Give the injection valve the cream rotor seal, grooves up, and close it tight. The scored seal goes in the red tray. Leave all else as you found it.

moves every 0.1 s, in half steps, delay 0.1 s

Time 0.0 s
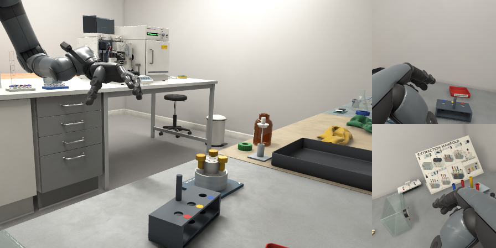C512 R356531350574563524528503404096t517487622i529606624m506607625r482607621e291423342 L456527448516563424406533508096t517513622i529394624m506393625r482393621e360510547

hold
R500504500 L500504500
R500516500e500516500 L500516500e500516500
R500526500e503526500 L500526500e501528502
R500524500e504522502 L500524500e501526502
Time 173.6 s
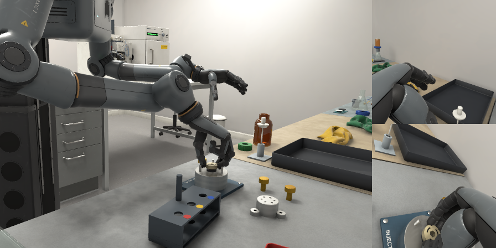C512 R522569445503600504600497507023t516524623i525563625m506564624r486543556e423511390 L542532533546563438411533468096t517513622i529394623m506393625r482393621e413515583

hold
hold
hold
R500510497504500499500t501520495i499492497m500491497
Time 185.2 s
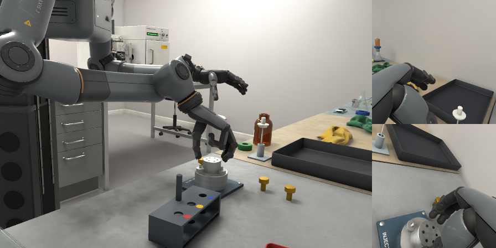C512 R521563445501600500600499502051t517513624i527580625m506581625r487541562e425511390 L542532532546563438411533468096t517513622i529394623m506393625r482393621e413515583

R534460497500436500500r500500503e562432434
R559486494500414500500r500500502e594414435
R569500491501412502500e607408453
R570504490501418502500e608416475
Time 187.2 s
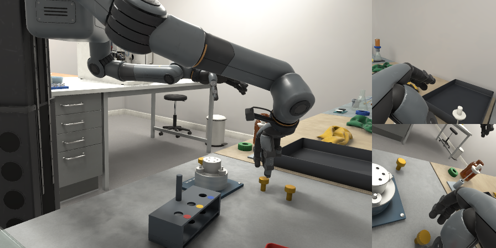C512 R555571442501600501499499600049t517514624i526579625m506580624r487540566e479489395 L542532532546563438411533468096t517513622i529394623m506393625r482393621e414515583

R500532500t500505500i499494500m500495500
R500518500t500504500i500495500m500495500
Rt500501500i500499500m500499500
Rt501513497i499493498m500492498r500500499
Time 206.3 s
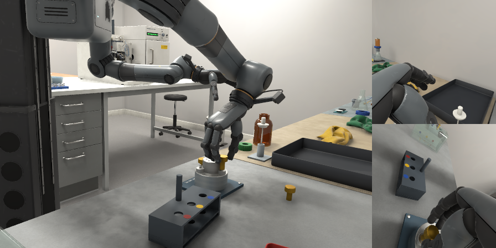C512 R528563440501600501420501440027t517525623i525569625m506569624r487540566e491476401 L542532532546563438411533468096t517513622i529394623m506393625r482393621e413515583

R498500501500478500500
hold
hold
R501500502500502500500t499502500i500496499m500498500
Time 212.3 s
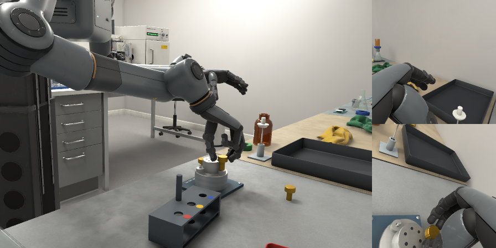C512 R527563440501600499595499531026t516525623i525568625m506569625r487540563e435500379 L542532532546563438411533468096t517513622i529394623m506393625r482393621e414515583

R502498496501410502500i500501500
R505498493501426502500r500500501
R505498493500434500500r500500501
R503498495500434500500
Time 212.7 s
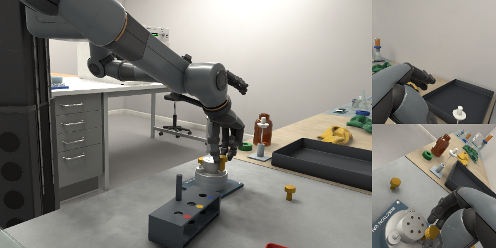C512 R527563440501600499557500582027t516525623i525569625m506569625r487540566e451477369 L542532532546563438411533468096t517513622i529394623m506393625r482393621e413515583

R502498496501432502500
R502498499501430502500
R501498502500422503500
R501498502500406503500
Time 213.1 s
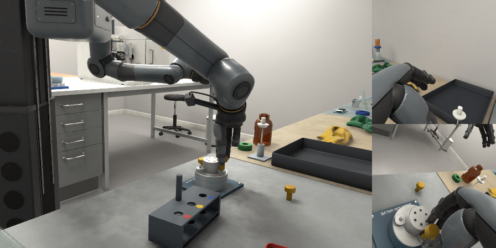C512 R527563439502600500508500600027t516525623i526569625m506569625r487540567e462471372 L542532532546563438411533468096t517513622i529394623m506393625r482393621e413515583

R503496503500394503500
R503496503500388503500e573522564
R503498500498388501500
R504498502498388501500
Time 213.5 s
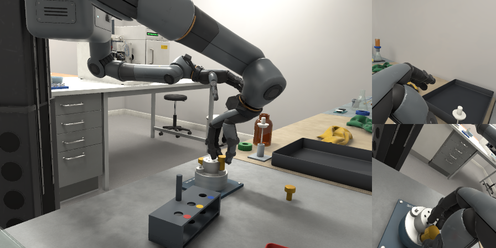C512 R527563440502600501435500576027t516525623i526569625m506569625r487540567e475477382 L542532532546563438411533468096t517513622i529394623m506393625r482393621e413515583

R501498502498388501500
R501498502497390500500e549498560
R503498500496390501500
R504498502496388501500
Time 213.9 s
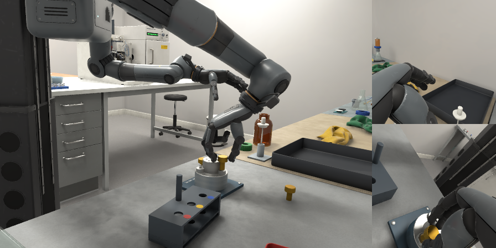C512 R528563440501600502400501503027t516525623i526569625m506569625r487540567e486478395 L542532532546563438411533468096t517513622i529394623m506393625r482393621e413515583

R503498503497388500500
R503498503497390500500e517480514
R500498503497408500500e518472508
R500498503499450498500
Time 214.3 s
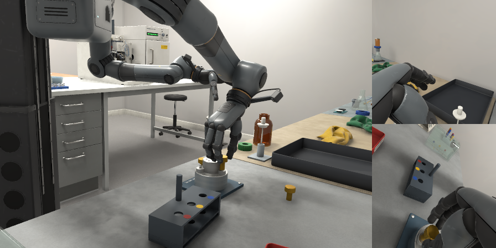C512 R528563440500600501430501429027t516525623i526569625m506569625r487540567e491476401 L542532532546563438411533468096t517513622i529394623m506393625r482393621e413515583

hold
hold
R500500497498500501500
R500500500
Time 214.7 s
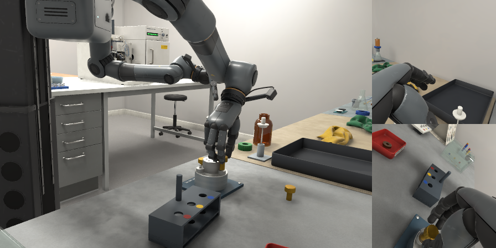C512 R528563440501600501440501420027t516525623i526569625m506569625r487540567e492474401 L542532532546563438411533468096t517513622i529394623m506393625r482393621e414515583

Rt500504500i500495500m500495500
R500500500500502500500t500505500
R500500500502504499500i500495500m500495500
Rt501510498i500496499m500495498r500500499
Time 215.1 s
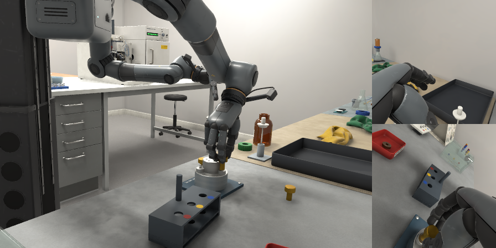C512 R528563440500600501440501420020t516528624i525565625m506565625r487540567e492474402 L542532532546563438411533468096t517513622i529394623m506393625r482393621e414515583

R500500500500518500500t503524491i499489496m500489494r500500497
R499500498500556500500t504533486i499484494m500484492
R499500498500590500500t504527489i499488495m500488494r500500497
R497500497500604500500t503524491i499488496m500488495r500500497e490508488
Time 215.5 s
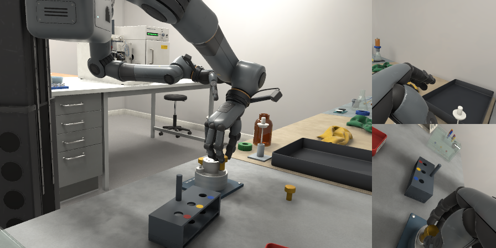C512 R528563440501600501419501441015t516531623i525563624m506564624r487540564e492475401 L542532532546563438411533468096t517513622i529394623m506393625r482393621e414515583

R497498497503608500500t504525490m500487495r500500497
R496500498503610500500i499487496r500500497
R497500500500610500500t503524491i499488496r500500497
R497500500500610500500t503522492i499490497m500489496e457496444
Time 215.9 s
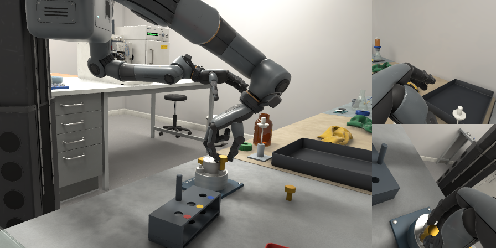C512 R528563440501600501402501520015t516531623i525563624m506564624r487540560e488477396 L542532532546563438411533468096t517513622i529394623m506393625r482393621e414515583

R496500501502608499500t503519493i499491497m500490496r500501497
R496500501502608499500t503517495i499492498m500491497
R497500503502610499500t502516495m500492497e435480434
R498500501502610499500t502515495i499493498r500501499
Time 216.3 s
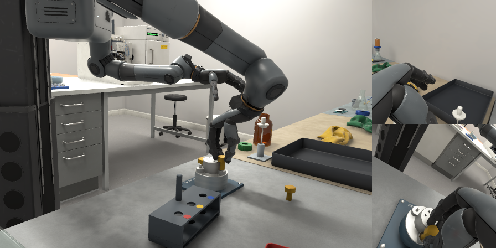C512 R528563440501600500449501586016t516531623i525563624m506564624r487541557e476476383 L542532532546563438411533468096t517513622i529394623m506393625r482393621e414515583

R498500501502602499500m500493497
R498500501500586500500t502515496r500501499
R500500500500572500500t502518495i499492498m500491497
R500500500502566499500t503521493i499490497m500489496
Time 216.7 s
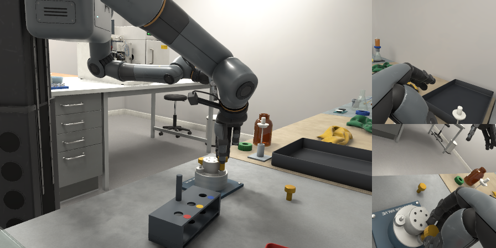C512 R527563440501600499518501598016t516531623i525563624m506564624r486542556e464470372 L542532532546563438411533468096t517513622i529394623m506393625r482393621e414515583

R500500503502564499500e460508484
R500500506502562499500t502517495i499492498m500491497e440548489
R500500506502562499500t502513496i500494498m500493497
R500500506500572500500e421590510
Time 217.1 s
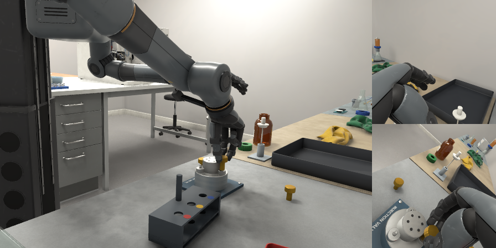C512 R527562440501600500561500579016t516531623i525563624m506564625r486543556e455472369 L542532532546563438411533468096t517513622i529394623m506393625r482393621e414515583

R501500504500586500500t502512496i500495498m500494497
R501500504500600497500t503512497i500496499m500495498
R501500502500608497500t503515496i500495499m500493498
R503500500499612498500t504522493i499491497m500490496e461612592
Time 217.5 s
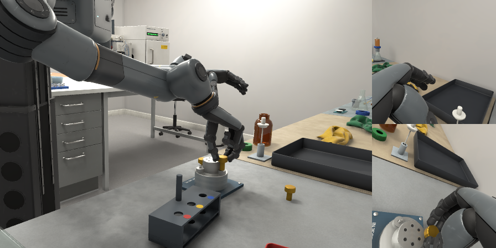C512 R527563440501600500597499524017t516530623i525563624m506564624r486543556e438494375 L542532532546563438411533468096t517513622i529394623m506393625r482393621e414515583

R504500502500612500500t504522492m500489495
R504500502500612500500t503520493i499489497m500489496
R503498500498612501500t503519494i499491498e528568618
R503498500498612501500m500491497
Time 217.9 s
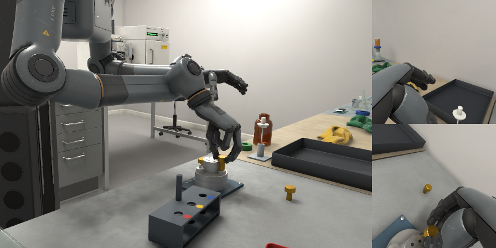C512 R527563440501600501583499444016t516531623i525563624m506564624r486543556e433515396 L542532532546563438411533468096t517513622i529394623m506393625r482393621e414515583

R504500499498612501500t502517495i499492498m500492497
R501498502498594501500t502513496i500495498m500494498e548520601
R500498503498550501500t502510498i500497499m500496499
R500500500500514503500t502507498i500498499m500497499
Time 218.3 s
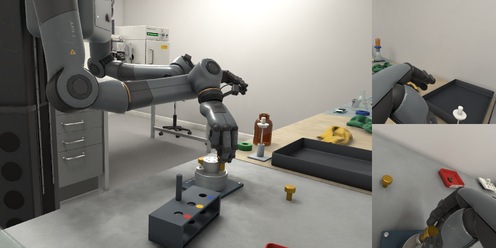C512 R528563440502600500525500403017t516530623i525563625m506564625r486543556e441524420 L542532533546563438411533468096t517513622i529394623m506393625r482393621e413515583

Rt502506499r500500501
R498500501t502505499i500499500m500498499r500500502
Rt501503500r500500501
Rt500501500i500499500m500499500r500500499
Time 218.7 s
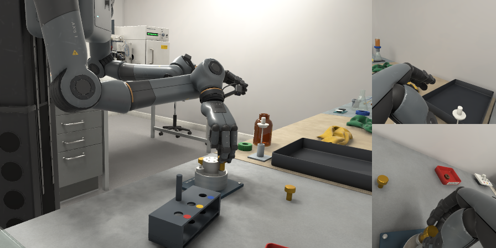C512 R528563440501600500523500403018t517529624i525564625m506564625r486543557e442524422 L542532532546563438411533468096t517513622i529394623m506393625r482393621e413515583

R500500500500496500500t499499500i500500499m500501500
R500500500500492500500t499499500i500501500m500502500
R498500501500474500500t500498500i500502500m500502500
R498500501500434500500t500498500i500503500m500503500
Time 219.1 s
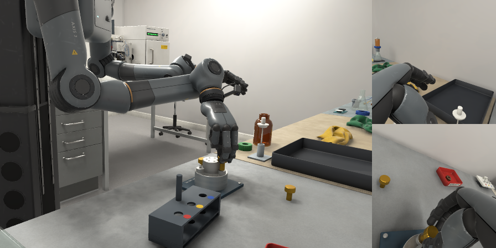C512 R528563440501600500528500404021t516527624i525565625m506566625r486542556e442523421 L542532532546563438411533468096t517513622i529394623m506393625r482393621e414515583

R497500500498402501500t500497500i500503500m500504500e459472395
R497500500498392501500m500503500r500499502
R497500500501390502500i500502500r500499505e469442381
R497500500503388500500t501500500m500499500r500497506
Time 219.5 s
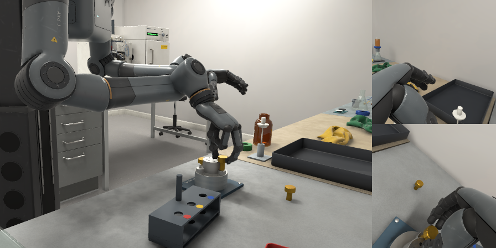C512 R528563440500600499584499446027t516525624i525567625m506570625r487542557e435518402 L542532532546563438411533468096t517513622i529394623m506393625r482393621e414515583

R498500501502388499500r500498506e498412391
R498498501500390500500r500499506
R499498498501392502500
R499500498503398500500
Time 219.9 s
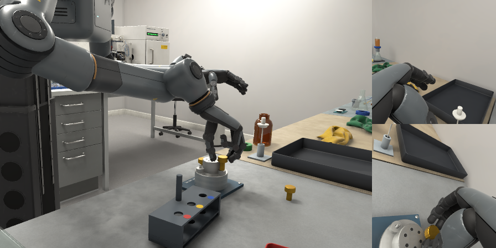C512 R527563440501600498597500526027t517525624i525569625m506568625r487540565e435500379 L542532532546563438411533468096t517513622i529394623m506393625r482393621e414515583

R500498497503406500500
R502496496501420502500r500500501
R505496493500432500500
R503498495500436500500
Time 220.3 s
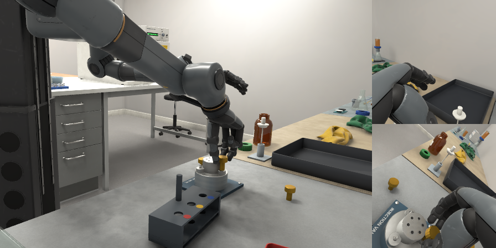C512 R527563440501600499560500580027t517525624i525569625m506568625r487540566e450477369 L542532532546563438411533468096t517513622i529394623m506393625r482393621e413515583

R502498496501432502500
R502498499500428503500
R503496503501424502500
R503496503501414502500
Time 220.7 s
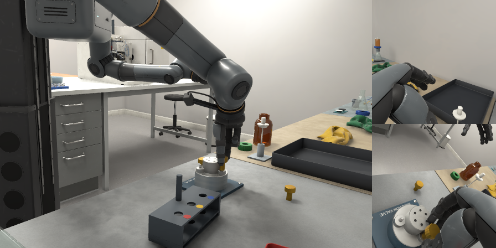C512 R527563439502600499512501599027t517525624i525569625m506568625r487540567e462469371 L542532532546563438411533468096t517513622i529394623m506393625r482393621e413515583

R501498502500400503500
R503498503498392501500e569526559
R504498502498388501500
R504496502498388501500
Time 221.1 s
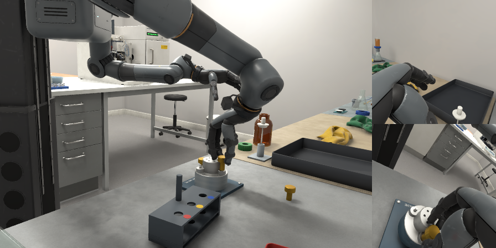C512 R527563439502600500441501581027t517525624i525569625m506568625r487540567e474475381 L542532532546563438411533468096t517513622i529394623m506393625r482393621e413515583

R501496502498388501500e558508567
R501498502498388501500
R503498503498388501500e543496556
R503498503497390500500
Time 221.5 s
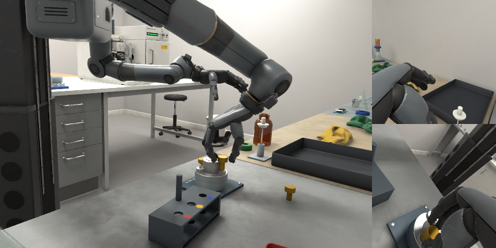C512 R527563440501600502401501510027t517525624i525569625m506568625r487540567e486478394 L542532532546563438411533468096t517513622i529394623m506393625r482393621e413515583

R504498502497390500500
R503498503497388500500
R501498504497388500500e516476513
R500498503497418500500
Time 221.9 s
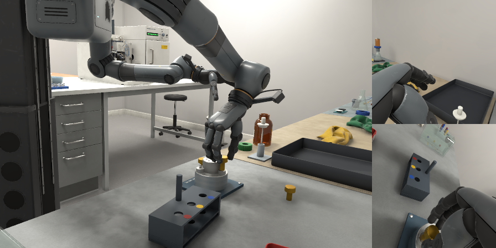C512 R528563440500600502426501433027t517525624i525569625m506568625r487540567e491476401 L542532532546563438411533468096t517513622i529394623m506393625r482393621e413515583

R501498502499464498500e508484503
hold
R500500500500500500500
Rt500502499m500498499
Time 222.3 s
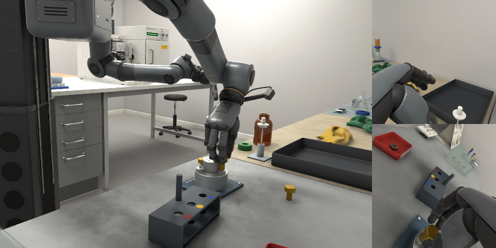C512 R528563440501600501446501416027t517525624i525569625m506568625r487540567e493472401 L542532532546563438411533468096t517513622i529394623m506393625r482393621e413515583

Rt500506499i500496500m500494499
R500498500500502500500t500506500
R500498500500504500500t500504500i500495500m500495500
Rt500499500i500501500m500499500
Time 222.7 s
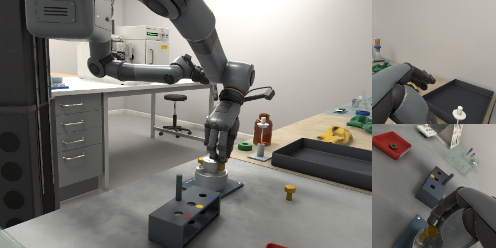C512 R528563440500600501445501416020t517529624i525565625m506565625r487540567e493472401 L542532532546563438411533468096t517513622i529394623m506393625r482393621e413515583

R502500499500512500500t502522492i499490497m500489495r500501498
R500500500500530500500t505541480i498480492m500480490r500500497
R500500500500558500500t508550469i498474488m500475485
R499500498500588500500t508546473i498477490m500476487r500500497
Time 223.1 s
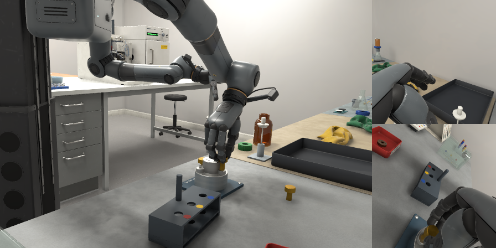C512 R528563440501600501432501427015t516531623i525563624m506564624r487540565e493473402 L542532532546563438411533468096t517513622i529394623m506393625r482393621e413515583

R497500497500604500500t507541478i498479492m500477488r500500497
R496500498502608499500t508540479i498480492r500500497e483506475
R497500500502610499500t508539480m500478490r500500497
R496500501502610499500t507535483i499483494m500481491r500500497
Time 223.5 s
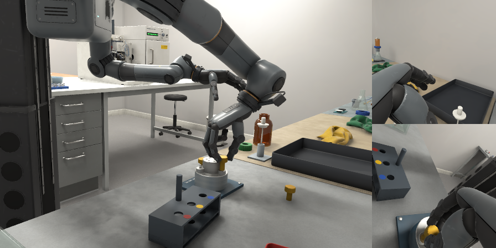C512 R528563440501600500400501497015t516532623i525562624m506564624r487540561e490476399 L542532532546563438411533468096t517513622i529394623m506393625r482393621e413515583

R496500501502608499500t505530487i499486495m500483493e459496443
R497500500500608500500t504526490i499488496m500486494r500501498
R498500501500610500500t504523492i499490497m500487495r500501498
R497500503502610499500t503521493i499491497m500489495e435482434
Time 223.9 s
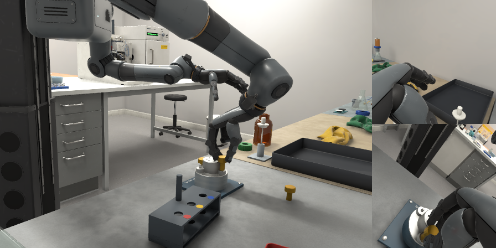C512 R528563440501600500430501572015t517531623i525563624m506563624r487541558e481475387 L542532532546563438411533468096t517513622i529394623m506393625r482393621e414515583

R498500501502608499500t503520493r500501499
R498502501502608499500t502519494i499492498m500490496
R500500500502596499500t503523492i499490497m500488495r500502499e452464460
R500500500502576499500t504529488i499486495m500485493
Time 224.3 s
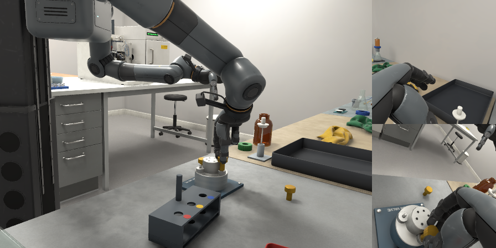C512 R527563440501600500505500600016t517531623i525563624m506563624r487542557e467471374 L542532532546563438411533468096t517513622i529394623m506393625r482393621e414515583

R500502500500564500500t504531487i499485495m500483492
R500500503500560500500t503528488i499487495m500485493e457516484
R498500504502560499500e436554487
R500500503502562499500t503525490i499489496m500487494
